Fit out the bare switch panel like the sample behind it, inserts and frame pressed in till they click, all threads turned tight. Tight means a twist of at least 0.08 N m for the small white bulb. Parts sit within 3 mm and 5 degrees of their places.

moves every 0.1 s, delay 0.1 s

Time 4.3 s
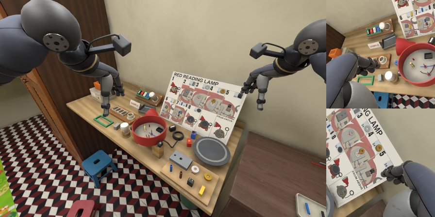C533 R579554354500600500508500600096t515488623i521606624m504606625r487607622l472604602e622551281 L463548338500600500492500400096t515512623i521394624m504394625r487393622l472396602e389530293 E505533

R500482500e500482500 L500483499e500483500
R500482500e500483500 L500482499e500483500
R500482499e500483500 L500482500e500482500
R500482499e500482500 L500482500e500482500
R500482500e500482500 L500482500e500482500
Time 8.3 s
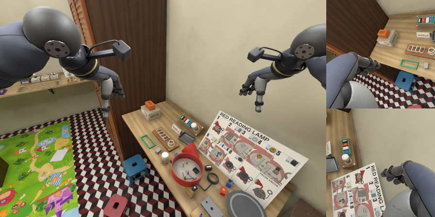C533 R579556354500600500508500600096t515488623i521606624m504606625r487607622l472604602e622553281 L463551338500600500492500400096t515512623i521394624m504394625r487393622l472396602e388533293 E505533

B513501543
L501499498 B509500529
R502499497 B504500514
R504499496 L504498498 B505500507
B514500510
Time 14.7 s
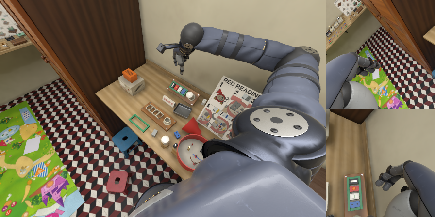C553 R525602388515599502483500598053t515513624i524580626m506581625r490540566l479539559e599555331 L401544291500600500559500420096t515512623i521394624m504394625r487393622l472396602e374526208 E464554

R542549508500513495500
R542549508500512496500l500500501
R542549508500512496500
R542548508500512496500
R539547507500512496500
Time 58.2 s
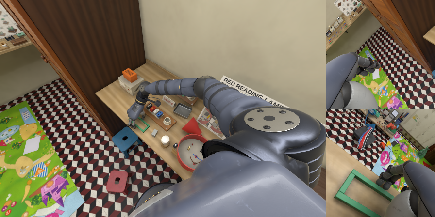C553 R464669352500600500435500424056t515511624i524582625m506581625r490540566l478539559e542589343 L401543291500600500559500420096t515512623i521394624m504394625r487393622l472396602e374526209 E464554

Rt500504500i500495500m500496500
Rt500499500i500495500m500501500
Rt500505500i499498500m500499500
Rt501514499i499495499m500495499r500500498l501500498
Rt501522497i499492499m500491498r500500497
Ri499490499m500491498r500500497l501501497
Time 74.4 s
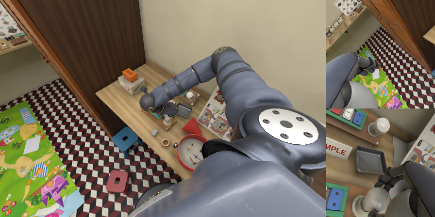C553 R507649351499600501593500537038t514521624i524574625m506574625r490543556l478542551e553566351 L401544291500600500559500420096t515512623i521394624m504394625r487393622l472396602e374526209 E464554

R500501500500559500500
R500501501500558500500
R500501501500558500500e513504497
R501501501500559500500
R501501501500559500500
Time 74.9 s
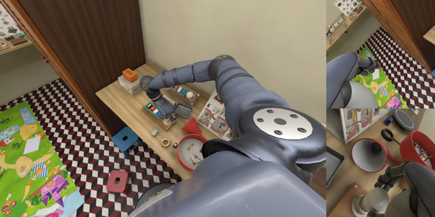C553 R507650351501600501566500425038t516521624i524574625m507573625r490543556l478542551e557572349 L401544291500600500559500420096t515512623i521394624m504394625r487393622l472396602e374526208 E464554

R501501500500558500500
R501501500500558501500
R502501500500558501500
R502501500500558500500m499493498
R502501500500558500500
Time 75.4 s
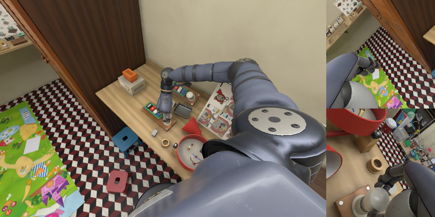C553 R507650352501600499462500408038t515520624i524573625m507573625r490543556l478542551e578571343 L401544291500600500559500420096t515512623i521394624m504394625r487393622l472396602e374526208 E464554

R502501499501558501500
R502501499501557501500
R501500499500547501500
R501500499500534501500
R501500499500518500500
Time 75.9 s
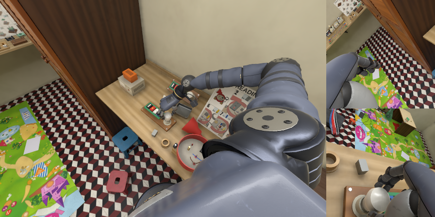C553 R507650352500600498402500481038t515521624i524574625m506574625r490543556l478542551e595563334 L401544291500600500559500420096t515512623i521394624m504394625r487393622l472396602e374526209 E464554

R500500499501506500500
hold
hold
hold
hold
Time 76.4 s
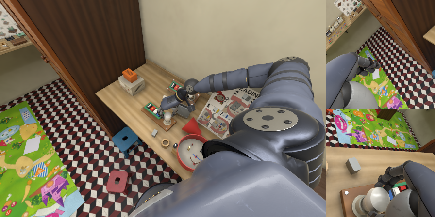C553 R507650352500600499400500492038t515521624i524574625m506573625r490543556l478542551e596563333 L401544291500600500559500420096t515512623i521394624m504394625r487393622l472396602e374526208 E464554

Rt501508499i499496499m500496499
R501499499500497500500t500501500i500500501m500500501
R501499499500487500500t500499500i500501500m500502500
R500499500500474500500t500497500i500502500m500502500
R500500500500459500500t500496500i500503499m500503499
R499500500500447500500t500496500i500503500m500503500
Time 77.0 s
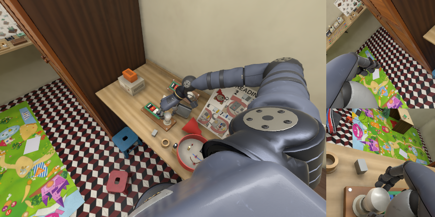C553 R507650352501600499411500455045t515518624i524577625m506577625r490543556l478542551e591566336 L401544291500600500559500420096t515512623i521394624m504394625r487393622l472396602e374526209 E464554

R499500501500442501500
R499500501500441500500r500498504l501498502e454512522
R499499500500441500500t500499500r500499503l501498506
R499499500500441499500r500498506l500499504
R499500500500441499500r500499504l500499502
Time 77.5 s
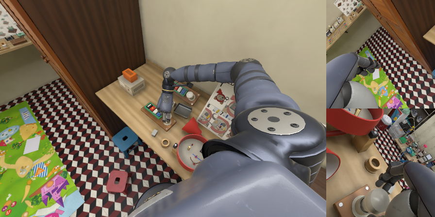C553 R507649351500600499500499400049t515515624i524579625m506579625r490542560l479540556e568572346 L401544291500600500559500420096t515512623i521394624m504394625r487393622l472396602e374526208 E464554

R499500501501441500500r500500504l500500502
R500500501501441500500r500500502
R500500500501441499500r500500502l500500502
R500500500501441500500r500500502l500500502e481493505
R500500500501442500500r500500502
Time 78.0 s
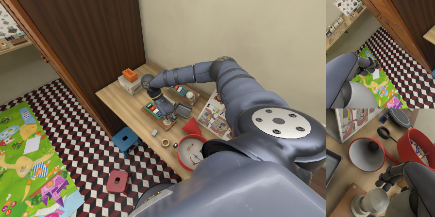C553 R507649351500600499590500456049t514515624i524579625m506579625r490541565l478539558e553572350 L401544291500600500559500420096t515512623i521394624m504394625r487393622l472396602e374526208 E464554

R500500500501442500500r500499501
R500500499500441500500r500499501l501500501
R500500499500442500500
R500500499500442500500e512484502
R500500500500442500500
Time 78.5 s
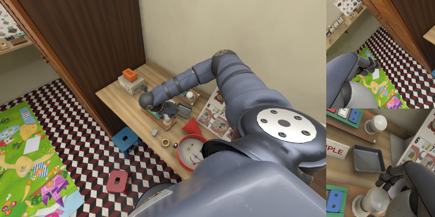C553 R507649351500600500579500561049t514515624i524579625m506579625r490540566l479539560e555565351 L401544291500600500559500420096t515512623i521394624m504394625r487393622l472396602e374526209 E464554

R501500500500444500500t501504500i500496500m500496500
R501500499500453500500t501505500i500495500m500495500
R500500499500466500500t500505500i500495500m500495500
R500500500500482500500t500504500i500498500m500495500
R500501500500494501500t500504500i500499500m501500500
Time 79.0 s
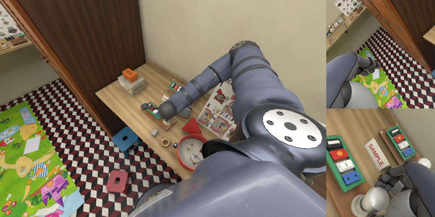C553 R507649351500600500516500599041t515519624i524575626m506574626r490540566l479539560e567559349 L401543291500600500559500420096t515512623i521394624m504394625r487393622l472396602e373526208 E464554

Rt500503499i500497499m500498499
Rt501509498i499494499m500495498r500500497l500500498
Rt501514498i499491499m500492498
Rt501514498i499491499m500492498r500500497l501500497
Rt501514497m500492498r500500497
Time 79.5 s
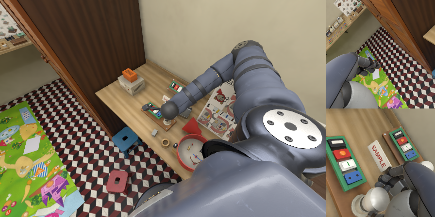C553 R507649351500600500515500599038t515521624i524574626m506574625r490540563l479539557e568559349 L401544291500600500559500420096t515512623i521394624m504394625r487393622l472396602e374526208 E464554

Rr500500497l501500498
R499501500500502499500r500500497l500500498
R499501500500513499500r500500497l500500498
R499501500500527500500
R500501500500542500500t503514497r500501497l500501498e472511505
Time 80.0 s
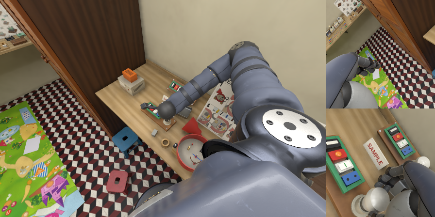C553 R507650351500600500535500594038t514521624i524574625m506574625r491540559l479539554e563561350 L401543291500600500559500420096t515512623i521394624m504394625r487393622l472396602e373526209 E464554

R499501500500553500500
R499501500500558500500
R499501501500559500500r499501499l500501498
R499501501500559499500
R500501501500559499500
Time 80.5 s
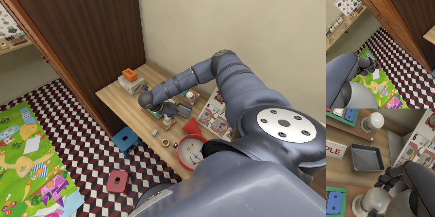C553 R507650351500600500599500516038t515521624i524574626m506573625r490541557l478541551e552569351 L401543291500600500559500420096t515512623i521394624m504394625r487393622l472396602e374526209 E464554

R500501501500560500500r500502499
R500501501500560500500e507506497
R501501501500559500500
R501501501500559500500
R501501501500559501500
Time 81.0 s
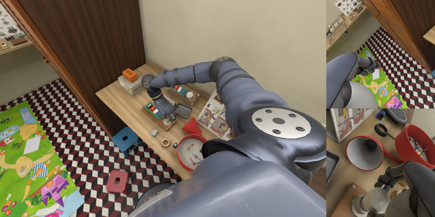C553 R507650351500600500558500418038t515521624i524574626m506573625r490543556l478541551e557573349 L401544291500600500559500420096t515512623i521394624m504394625r487393622l472396602e374526209 E464554

R501502500500559501500
R501502500500559500500
R502501500500559500500
R502502500500559500500
R502502499500559501500e545485482
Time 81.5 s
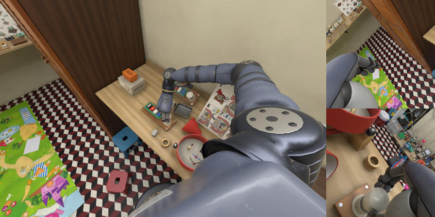C553 R507650352501600500453501412038t515520624i524574625m506573625r490543556l478541551e579572342 L401544291500600500559500420096t515512623i521394624m504394625r487393622l472396602e374526208 E464554

R502501499500558501500
R502502499500556500500
R501502499500547500500
R501501499500536501500
R501501499500521501500
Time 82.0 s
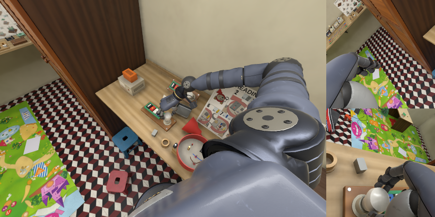C553 R507650352501600500401501485038t515520624i524574625m506573625r490543556l478541551e595564334 L401544291500600500559500420096t515512623i521394624m504394625r487393622l472396602e374526209 E464554

hold
hold
hold
Rt501509499i499496499m500496499
R501500499500498500500t500501500i500499500m500499500
R501500499500487500500t500499500i500501500m500501500
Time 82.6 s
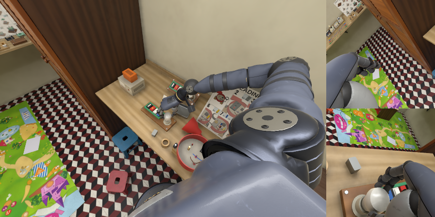C553 R507650352500600500400500491039t515520624i524574625m506574625r490543556l478541551e596563333 L401544291500600500559500420096t515512623i521394624m504394625r487393622l472396602e374526209 E464554

R501500499500473500500t500497500i500503500m500502500
R500501500500459500500t500496500i500504500m500503500
R499500500500449500500m500503500
R499499501500444500500
R499499501500442500500i500501500m500502500r500498504l500500503
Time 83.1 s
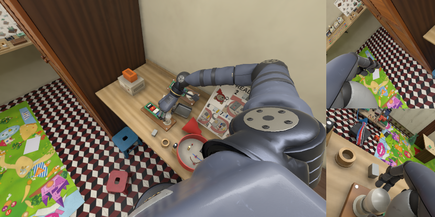C553 R507650351500600500437500423048t514516624i524579626m506578625r490543556l478541551e583570340 L401544291500600500559500420096t515512623i521394624m504394625r487393622l472396602e374526208 E464554

R499499501500441500500t501499500l500499503e454509519
R499500501500441499500r500498506l501498506
R499500501501441499500r500500504l500499503
R499500500501441500500r500500504l500500503
R500500501501441500500l500500502
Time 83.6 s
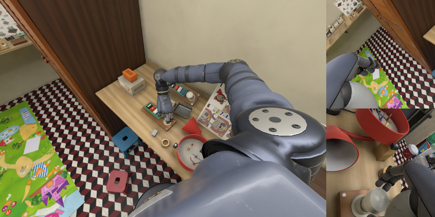C553 R507650351499600499531500405049t515515624i524579626m506579625r490541563l478540556e564574347 L401544291500600500559500420096t515512623i521394624m504394625r487393622l472396602e374526208 E464554

R500500501501441499500r500500502
R500500500501442499500r500500502l500500501e479491506
R499500500501442500500l500500501
R499500500501441500500r500499501
R500500500501441500500
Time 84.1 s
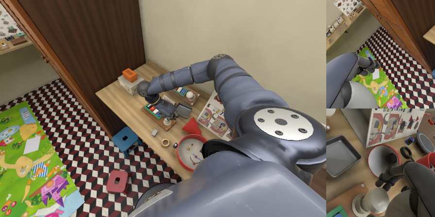C553 R507650351500600500600500497049t515515624i524579626m506579625r490541566l478540559e552570350 L401544291500600500559500420096t515512623i521394624m504394625r487393622l472396602e374526208 E464554

R501499500500442500500
R501500499500442500500
R500500499500442500500
R500500499500443500500t500503500i500496500m500497500
R501500499500452500500t500505500i500495500m500495500
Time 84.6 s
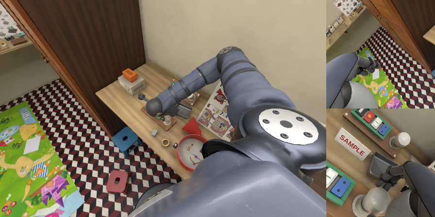C553 R507650351500600500547500588048t515515624i524578626m506578625r490540566l478540559e561563350 L401544291500600500559500420096t515512623i521394624m504394625r487393622l472396602e374526208 E464554

R501500500500465501500i500494500e523486496
R500500500500480501500t500504500i500499500m501495500
Rt500504500m501501500
R499501500t500502500i500496500m500499500
Rt501510498i499491498m500494498r500501498l501500499
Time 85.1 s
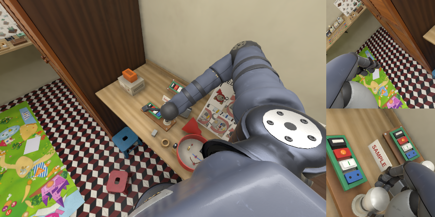C553 R507651351500600500515500599041t515520624i524576626m506576625r490540566l478540559e567559349 L401544291500600500559500420096t515512623i521394624m504394625r487393622l472396602e374526208 E464554

Rt502519496i499487498m499489497r500500497l501500497
Rt502521495i499487497m500488496r500500497
Rt502522495m500488497r500500497l501500498
Ri498487497r500500497l500500498
R500500499500501500500r500500497l500500498
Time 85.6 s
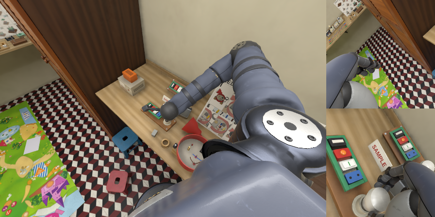C553 R507651351500600499515501599038t515521624i524573625m506573625r490540562l479540555e567559349 L401544291500600500559500420096t515512623i521394624m504394625r487393622l472396602e374526208 E464554

R500500499500512500500t503522495r500500497l500500498
R500500500500525500500
R499500500500540499500r500501497l500501498
R499501500501552499500
R499501500501558499500
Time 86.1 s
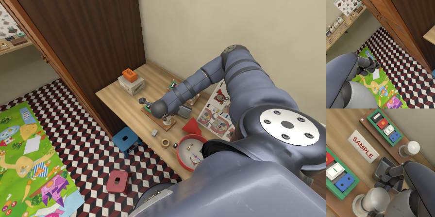C553 R507651351500600500566501575038t515521624i524573625m506573625r491541557l479541552e557565351 L401544291500600500559500420096t515512623i521394624m504394625r487393622l472396602e374526209 E464554

R499500500500559500500r499501499l500501499
R499501500500559500500e487512499
R500501500500559500500
R500500500500558499500t503522494r500502499
R500501501500558499500
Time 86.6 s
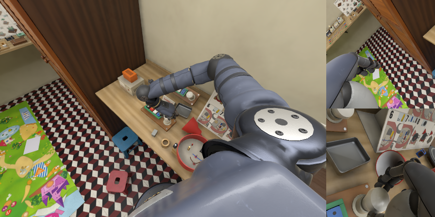C553 R507651351500600500596500473038t515521624i524573625m506573625r490542556l478542551e552572350 L401544291500600500559500420096t515512623i521394624m504394625r487393622l472396602e374526208 E464554

R500501501500558500500
R500501501500558500500
R501501500500558500500
R501501500500558500500
R501501500500558500500e539495490
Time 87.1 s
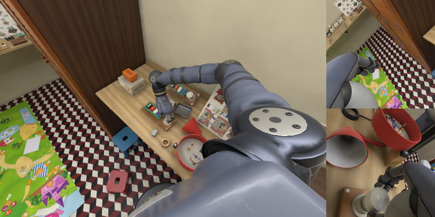C553 R507651351500600500519500402038t516521624i524573625m506573625r490543556l478542551e564575346 L401544291500600500559500420096t515512623i521394624m504394625r487393622l472396602e374526208 E464554

R501501500500559500500
R501501499500559500500
R501501499500558500500
R501501499500557501500
R501501499501555501500
